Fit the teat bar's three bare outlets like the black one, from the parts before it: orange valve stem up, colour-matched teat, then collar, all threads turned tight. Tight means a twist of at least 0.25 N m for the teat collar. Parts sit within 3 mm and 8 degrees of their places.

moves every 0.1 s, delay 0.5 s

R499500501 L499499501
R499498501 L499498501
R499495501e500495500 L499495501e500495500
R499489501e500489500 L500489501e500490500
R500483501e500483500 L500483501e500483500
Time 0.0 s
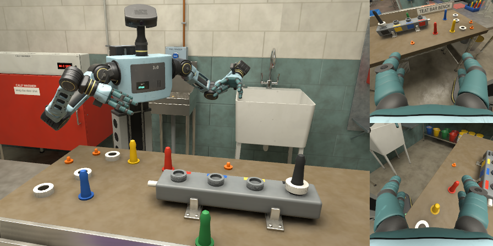C518 R446565505584548525531493405111t519434631i519566631m481566631r481434631e360587535 L549569578455542421415507552112t519566631i519434631m481434631r481566631e540588676

R500477501e500477500 L499477501e500477500
R500471501e500473499 L499472501e501473500
R499466501e500469497 L499467501e503469499
R499466501e500469497 L499466501e503469499
R499468501e500470498 L500468501e502470499
R499471501e500472499 L500470501e501472499
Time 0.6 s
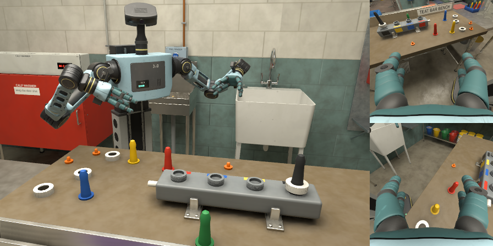C518 R446563505584548525531493405111t519434631i519566631m481566631r481434631e360585535 L549567578455542421415507552112t519566631i519434631m481434631r481566631e540585676

R499473501e500473500 L500473501e500473500
R499473501e500473500 L499472501e500473500
R499473501e500473500 L499473501e500473500
R500473501e501473500 L499473501e500473500
R500472501e501473500 L499473501e500473500
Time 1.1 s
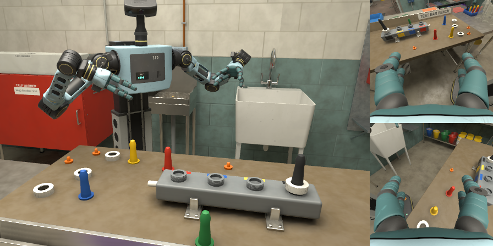C518 R446550505584548525531493405111t519434631i519566631m481566631r481434631e360573534 L549554578455542421415507552112t519566631i519434631m481434631r481566631e541574676

R500473501e501473500 L499473501e500473500
R499472501e500472500 L499471501e501472499
R499472501e500472500 L499472501e500472500
R499471501e500471500 L499471501e500472500
R499471501e500471500 L500471501e500471500
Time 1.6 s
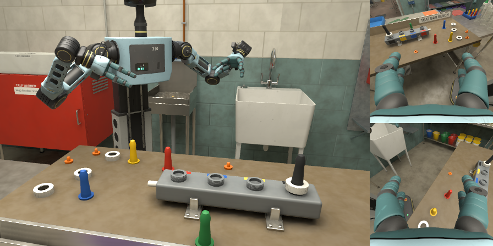C518 R446539505584548525531493405111t519434631i519566631m481566631r481434631e360562534 L549543578455542421415507552112t519566631i519434631m481434631r481566631e541563676

R499471501e500471500 L500471501e500471500
R499472501e500472500 L500472501e500471500
R499471501e500472500 L499471501e500472500
R499471501e500472500 L499471501e500472500
R499471501e500472500 L499472501e500472500
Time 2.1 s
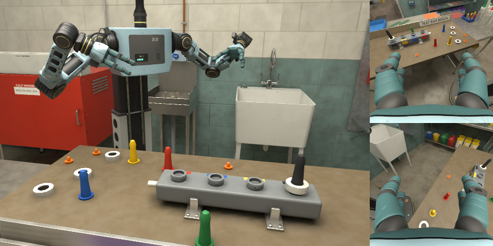C518 R446528505584548525531493405111t519434631i519566631m481566631r481434631e360551534 L549532578455542421415507552112t519566631i519434631m481434631r481566631e541552676

R499471501e500472500 L499472501e500472500
R500473501e500472500 L499472501e500472500
R500474501e500473501 L499474501e499473500
R500478501e500475503 L499477501e497475500
R499483501e500481503 L499483501e497480500
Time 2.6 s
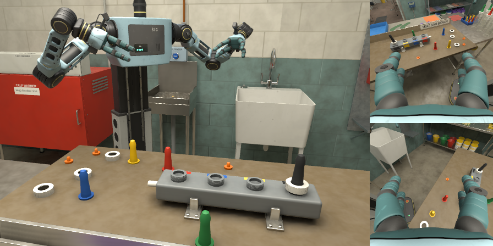C518 R446517505584548525531493405111t519434631i519566631m481566631r481434631e360540534 L549521578455542421415507552112t519566631i519434631m481434631r481566631e541540676

R499489501 L499489501e498487500
Le500494500
hold
hold
hold
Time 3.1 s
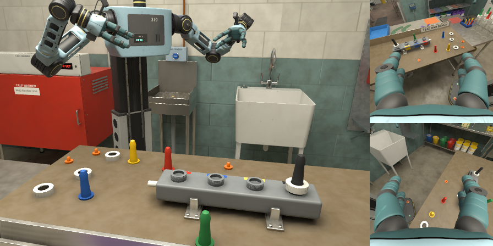C518 R447506505584548525531493405111t519434631i519566631m481566631r481434631e360529534 L549510578455542421415507552112t519566631i519434631m481434631r481566631e541529676

B503503497
B508509491
B515515484
B521520479
B526526473
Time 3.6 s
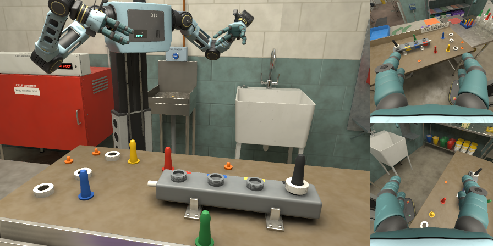C518 R447504505584548525531493405111t519434631i519566631m481566631r481434631e360526535 L549508578455542421415507552112t519566631i519434631m481434631r481566631e540526676

B531531468
B536535463
B540538459
B544542454
B547545451
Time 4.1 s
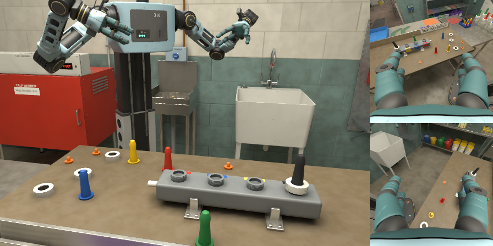C518 R448504503586547521528493404111t519434631i519566631m481566631r481434631e364526537 L553507573452542423417507555112t519566631i519434631m481434631r481566631e550526671

B550548449
B552549447
B554551445
B554551445
B554551445
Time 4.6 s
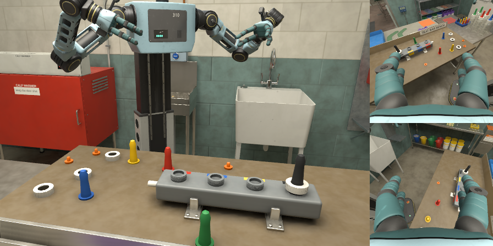C518 R458504498588547509514493401111t519434631i519566631m481566631r481434631e379526542 L572508552442542430425507566112t519566631i519434631m481434631r481566631e581526650

B553550446
B551548447
B549546450
B546544453
B543541456
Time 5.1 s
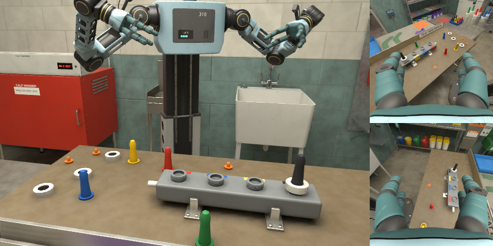C518 R470504487588548492495493400111t519434631i519566631m481566631r481434631e400526547 L592508518430542443440507579112t519566631i519434631m481434631r481566631e620526613

B538537460
B534533465
B529529470
B524524475
B518518481
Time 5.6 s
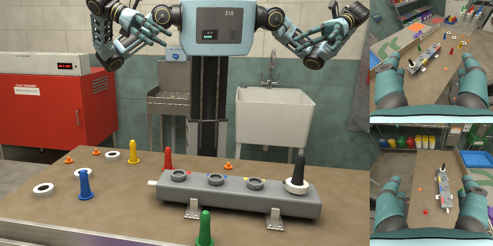C518 R479504475585548476476493403111t519434631i519566631m481566631r481434631e422526547 L605508482420542457455507589112t519566631i519434631m481434631r481566631e650526571

B512512487
B506506493
hold
hold
hold
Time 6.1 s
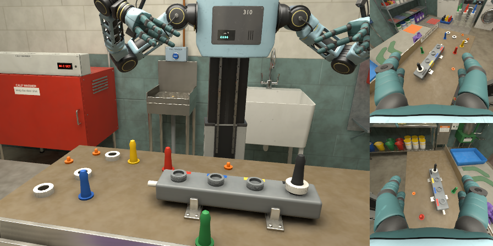C518 R484504466581548466465493407111t519434631i519566631m481566631r481434631e436526545 L610508458415542467467507594112t519566631i519434631m481434631r481566631e665526540

hold
hold
hold
hold
hold
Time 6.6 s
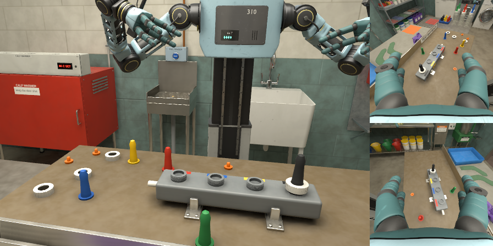C518 R484504465580548464462493408111t519434631i519566631m481566631r481434631e438526544 L610508454415542469469507595112t519566631i519434631m481434631r481566631e667526534

hold
R500500501
R503502499502501501500
R506505496504502502500
R511509493507503505500
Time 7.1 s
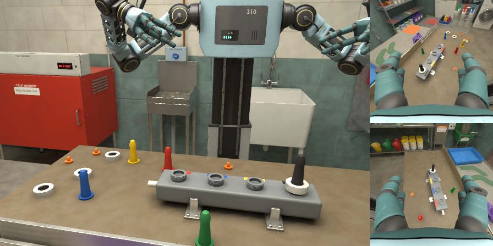C518 R484504464580548464462493408111t519434631i519566631m481566631r481434631e438526544 L610508453415542469469507595112t519566631i519434631m481434631r481566631e667526534

R514514490510505507500e493488490
R517520487513507509500
R517526486515511511500
R516532485517514514500
R511538486518518516500e487470488
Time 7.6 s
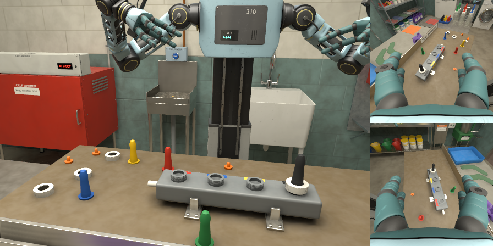C518 R485504464580549464462495408111t519434631i519566631m481566631r481434631e438525544 L610508454415542469469507595112t519566631i519434631m481434631r481566631e667526534

R504544487517522518500e486466491
R493550490516526519500e486462495
R481554494514529520500e486461501
R468556499512533520500e487458505
R455556504510536520500e488459510
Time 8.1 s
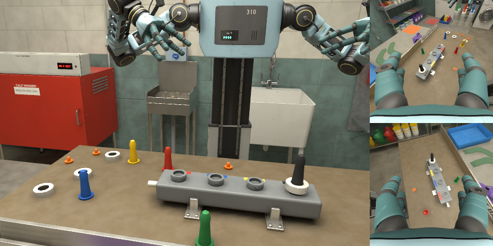C518 R491513459569565466452505412111t519434631i519566631m481566631r481434631e434519539 L610508454415542469469507595112t519566631i519434631m481434631r481566631e667526534

R444554510507538518500e490460515
R435551518504540516500e492465522
R429548526502540514500e493468528
R427544535500540511500e496471532
R429540542498539508500e498476536 Le500500499
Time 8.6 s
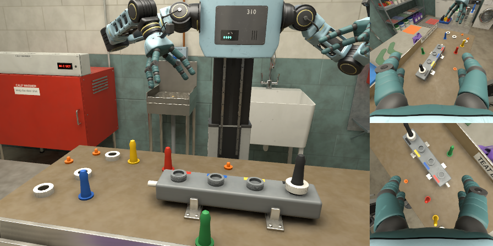C518 R489531454541585466427507432111t519434631i519566631m481566631r481434631e429504537 L610508454415542469469507595112t519566631i519434631m481434631r481566631e667526534

R435537547497538505500e500481537
R443534551496536502500e502487539
R453534554496534499500e504493539
R464531553496531497500e505497539
R476529550496527495500e507501534
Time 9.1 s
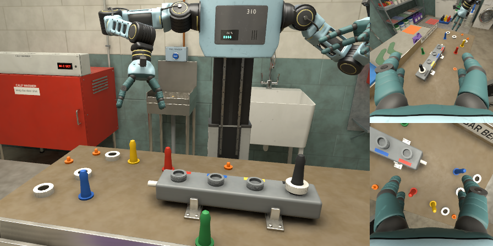C518 R462554460497593462402490484111t519434631i519566631m481566631r481434631e425490546 L610508454415542469469507595112t519566631i519434631m481434631r481566631e667526534

R485527546496524494500e507502530
R492523540496521494500e507503527
R497519532496517494500e507505521
R500514524497513495500e505503517
R501510517e504504510
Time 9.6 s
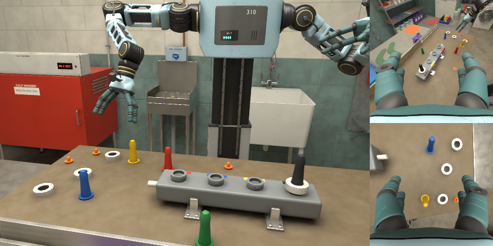C518 R438568478476590464406489533111t519434631i519566631m481566631r481434631e426484562 L610508454415542469469507595112t519566631i519434631m481434631r481566631e667526534

R501505510499504498500
R500502505500502499500
R500500502
hold
hold
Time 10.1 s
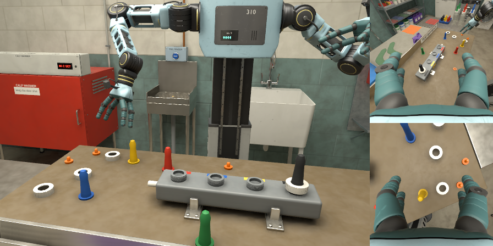C518 R434577493474590466419498559111t519434631i519566631m481566631r481434631e429485572 L610508454415542469469507595112t519566631i519434631m481434631r481566631e667526534

hold
hold
hold
R501499502
hold
hold
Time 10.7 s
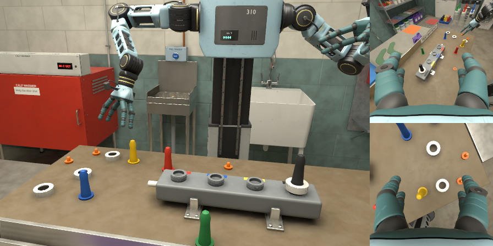C518 R434579496474591467421500562111t519434631i519566631m481566631r481434631e429485574 L610508454415542469469507595112t519566631i519434631m481434631r481566631e667526534

hold
L494508504500500499500t500498500i500503500m500503500r500497500
L487517506501500498500t500488500i500512500m500512500r500488500
L477532511502501496500t500488500i500512500m500512500r500488500
L468543514502502494500t500489500i500511500m500511500r500489500
L461552517503502491500t500489500i500511500m500511500r500489500
L457557519504502489500t500489500i500511500m500511500r500489500
L455560520504502488500t500489500i500511500m500511500r500489500
L455561521505503488500t500489500i500511500m500511500r500489500
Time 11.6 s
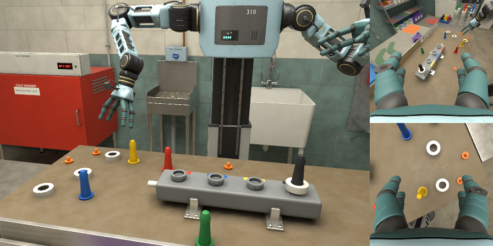C518 R434579496474591467421500562111t519434631i519566631m481566631r481434631e430485574 L608510454415543469469507595108t519562631i519438631m481438631r481562631e667527535

L454562521505503487500t500489500i500511500m500511500r500489500
L454562521505503486500t500489500i500511500m500511500r500489500
L454562521505503485500t500490500i500512500m500512500r500488500e484515484
L454561520505504485500t500495500i500505500m500505500r500495500e476522482
L454561520504504485500t500496500i500506500m500506500r500494500e468527483
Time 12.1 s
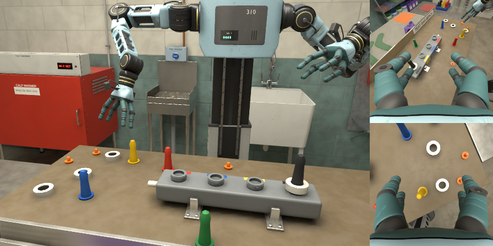C518 R434579496474591467421500562111t519434631i519566631m481566631r481434631e430485574 L593530460420554473472506596072t519543631i519455631m481455631r481545631e665530539

L454562520504503485500t500496499i500505499m500505499r500495499e463529484
L454562520504503485500t500492498i500511497m500511497r500489497e459529487
L454562520504503485500t500500499i500502500m500502500r500498500e455528488
L454562520504503486500t500502500e453526490
L454561520503503487500e452523493
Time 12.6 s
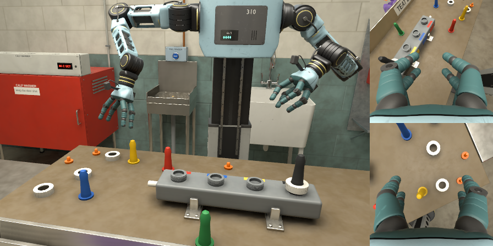C518 R434579496474591467421500562111t519434631i519566631m481566631r481434631e430485574 L575555467430569481477503597042t519528632i519470632m481470632r481530632e661534535

L456559520503502489500e453520495
L459554518502502490500i500499500m500499500r500501500e456516497
L467545516502501493500
R501499501 L476534512501501495500
L486521508
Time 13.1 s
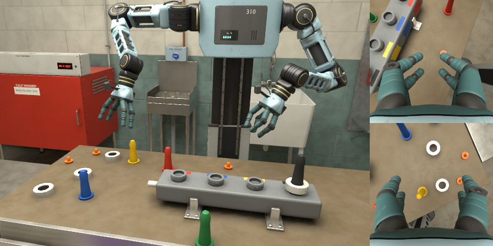C518 R434579496474591467421500562111t519434631i519566631m481566631r481434631e430485574 L556581475445583489482501598033t519525630i519476631m481476631r481524631e645545530

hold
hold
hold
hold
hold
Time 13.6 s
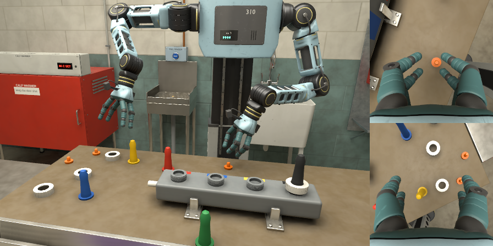C518 R434579496474591467421500562111t519434631i519566631m481566631r481434631e430485574 L540602481455589493484500599035t519526631i519474631m481474631r481526631e628552528

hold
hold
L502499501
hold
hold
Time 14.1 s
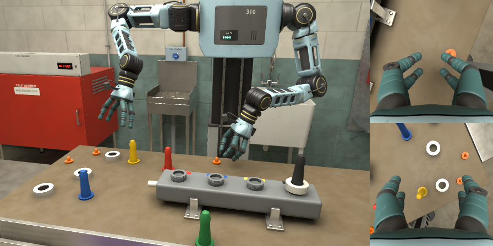C518 R434579496474591467421500562111t519434631i519566631m481566631r481434631e430485574 L539604482456590493485500599035t519526631i519474631m481474631r481526631e626552528

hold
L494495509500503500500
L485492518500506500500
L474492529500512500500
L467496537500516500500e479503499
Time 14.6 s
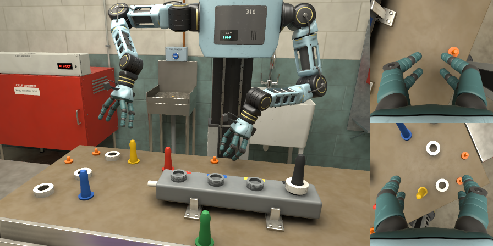C518 R434579496474591467421500562111t519434631i519566631m481566631r481434631e430485574 L539604482456590493485500599035t519526631i519474631m481474631r481526631e627552528

L467502536500516500500e477503501
L472507531500513500500
L483506520
L492504511
hold
hold
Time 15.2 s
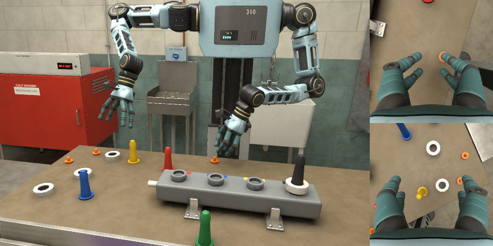C518 R434579496474591467421500562111t519434631i519566631m481566631r481434631e430485574 L532602489456590498495500600035t519526631i519474631m481474631r481526631e623553528

hold
hold
L501508501
L501517501
L501524501
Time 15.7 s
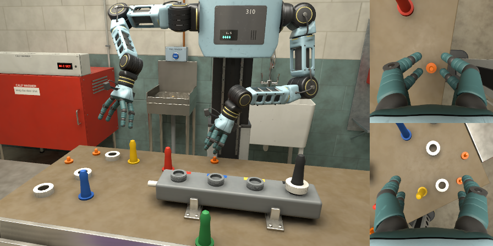C518 R434579496474591467421500562111t519434631i519566631m481566631r481434631e430485574 L524604497456590503506500600035t519526631i519474631m481474631r481526631e618553528

L501525501
L501518501
hold
hold
hold
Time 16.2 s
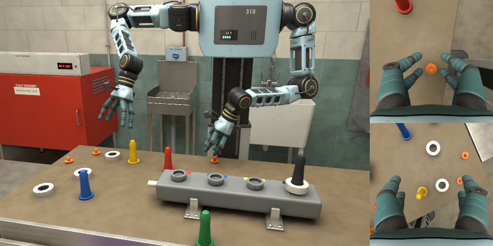C518 R434579496474591467421500562111t519434631i519566631m481566631r481434631e430485574 L524608497456590503506500600035t519526631i519474631m481474631r481526631e618553528

hold
Lm500508500r500492500
Lm500505502r500495502
Lm500505502r500495502
Lm500507501r500493501
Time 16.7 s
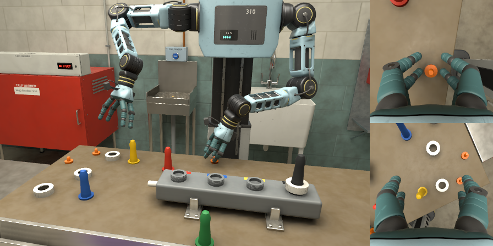C518 R434579496474591467421500562111t519434631i519566631m481566631r481434631e430485574 L524613497456590503506500600035t519526631i519474631m481474631r481526631e617553528

Lm500509499r500491499
Lm500510499r500490499
Lm500508499r500492499
Lm500507499r500493499
Lm500510497r500490497
Lm500513495r500487495
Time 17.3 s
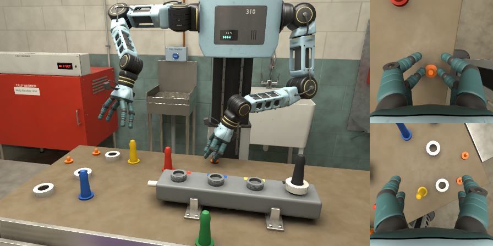C518 R434579496474591467421500562111t519434631i519566631m481566631r481434631e430485574 L524613497456590503506500600035t519526631i519474631m481481633r481519633e617553528

hold
Lm500513495r500487495
hold
hold
L501490500500499500500
L502479498500497500500e502501502
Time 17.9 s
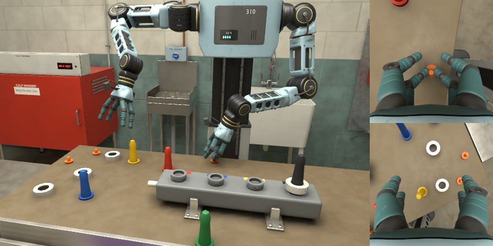C518 R434579496474591467421500562111t519434631i519566631m481566631r481434631e430485574 L524613497456590503506500600035t519526631i519474631m481488633r481512633e617553528

L504465489500493500500e503500501
L508457478500489500500e503500498
L512456462500484500500e506495483
L517458448500480500500e507493475
L520464436499477500500
L521470430500476500500
L522475428500476500500e500489469
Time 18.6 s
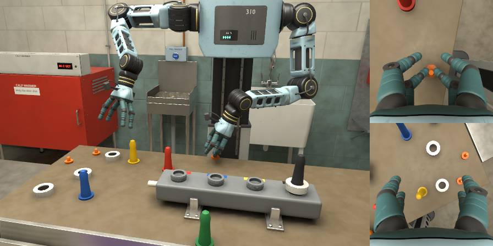C518 R434579496474591467421500562111t519434631i519566631m481566631r481434631e430485574 L525606495456590501502500600035t519526631i519474631m481488633r481512633e618553529

L522478426500476500500e499487467
L523480426499476500500
L523483424499477500500
L523489424499478500500e495480464
L523494423499479500500
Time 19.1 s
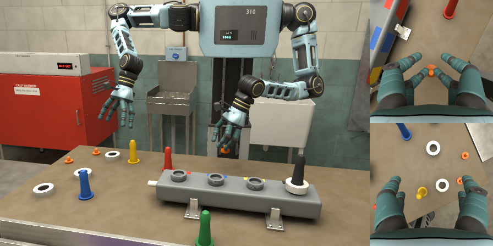C518 R434579496474591467421500562111t519434631i519566631m481566631r481434631e430485574 L532591473458590489474500596035t519526631i519474631m481488633r481512633e620551521

L522501427499482500500
L521505434499485500500
L517508447499490500500
L513508461499493500500
L508505477
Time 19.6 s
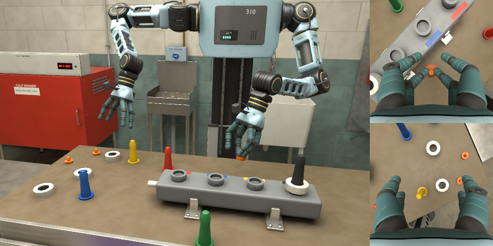C518 R434579496474591467421500562111t519434631i519566631m481566631r481434631e430485574 L541585442463590476445499583035t519526631i519474631m481488633r481512633e618545507

hold
L503501498
hold
L502500501499500500500
hold
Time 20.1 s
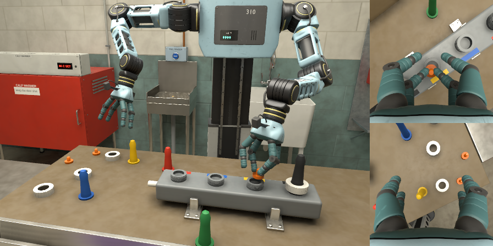C518 R434579496474591467421500562111t519434631i519566631m481566631r481434631e430485574 L547587420468590471432499573035t519526631i519474631m481488633r481512633e614537496

L498501503
L493504507
L490506509
L493507507e498499499
L497507505e500498498
L500507502
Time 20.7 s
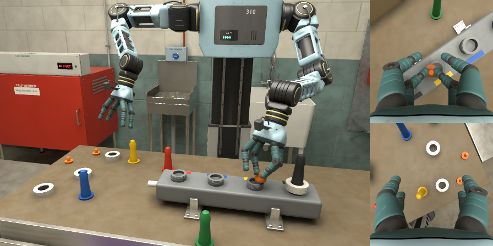C518 R434579496474591467421500562111t519434631i519566631m481566631r481434631e430485574 L548588417468590469431500572035t519526631i519474631m481488633r481512633e613536495

L501507501
L501505501
L501504501
hold
hold
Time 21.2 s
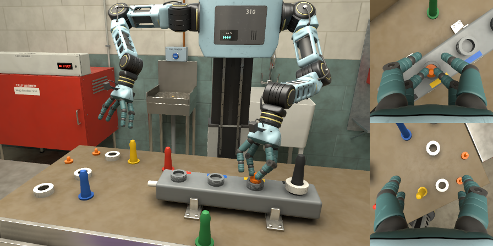C518 R434579496474591467421500562111t519434631i519566631m481566631r481434631e430485574 L546590419468590469431500572035t519526631i519474631m481488633r481512633e612537495

hold
hold
Rt500512500i500488500m500488500r500512500 L501500501500499500500m500502499r500498499
L501500501500497500500m500499500r500499500
Rt500511500i500489500m500489500r500511500 L501500501500496500500t500502500i500498500m500498500r500502500
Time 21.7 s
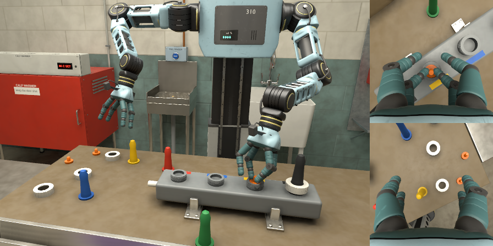C518 R434579496474591467421500562111t519434631i519566631m481566631r481434631e430485574 L546592419468590469431500572035t519526631i519474631m481488633r481512633e612536495

Rt500510499i500490499m500490499r500510499 L501498501500496500500t500505500i500495500m500496500r500504500
Rt500511500i500490500m500490500r500511500 L502489501500497500500t500511500i500489500m500485498r500516498
Rt500511500i500489500m500489500r500511500 L503478502500497500500t500515500i500485500m500471497r500527498
Rt500512500i500489500m500489500r500511500 L508463508499495500500t500509500i500491500m500478498r500522498
Rt500512500i500489500m500489500r500511500 L515452515499492500500t500502500i500497500m500488499r500513499e528496497
Rt500512500i500489500m500489500r500511500 L529449525499489499500e539498503
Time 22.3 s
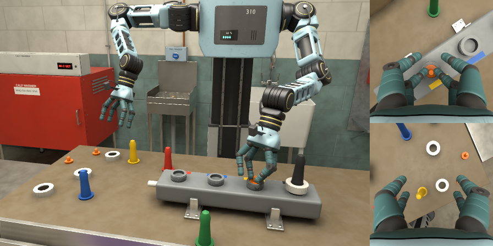C518 R434579496474591467421500562092t519446631i519555632m481555632r481445632e430485574 L546592419469590469429500571036t519526631i519474631m481486633r481513633e612537495

R500500502t500510500i500489500m500489500r500512500 L543451532500486498500r500501500e546500509
R494505505500502500500t500505500i500489500m500490500r500510500 L556459533500485498500e549502516
R486512510501504500500t500504500i500495500m500495500r500505500 L566467530500484498500e550500521
R474522516502509499500i500497499m500497499r500503499 L573474524500484498500e551497523
R464531522502513498500t500507499i500491498m500491498r500509498 L576479520501484497500e551493525
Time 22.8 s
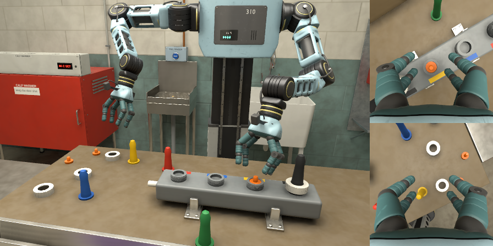C518 R434579496474591467421500562060t519464631i519540631m481540631r481461631e430485574 L547583421471590466425501566062t519540631i519461631m481462631r481537631e616536495

R455539526503518497500t500501500i500498500m500498500r500502500 L579483516501485497500e551489527
R450542530503521497500t500499500 L579485514501486497500e551484529
R449542530503521497500 L577487512501488498500e549481530
R452539528503519497500m500501500e492504472 L572488510501490498500e544478529
R461531523502514498500r500499500e493502472 L560491508500493498500e536479525
